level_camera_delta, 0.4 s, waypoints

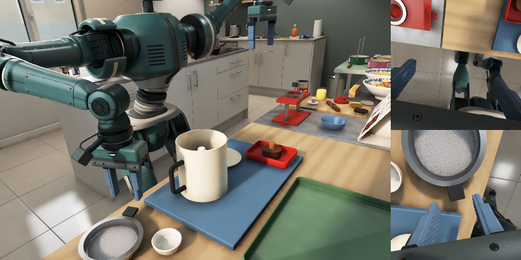R -172 345 481, -1 100 0, -96 -1 28, 48. L 227 97 969, 0 100 0, -70 0 -72, 110. Base. Camera 424, -2 39 92, 100 6 0

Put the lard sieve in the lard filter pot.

R500550502500499500496 B500500500
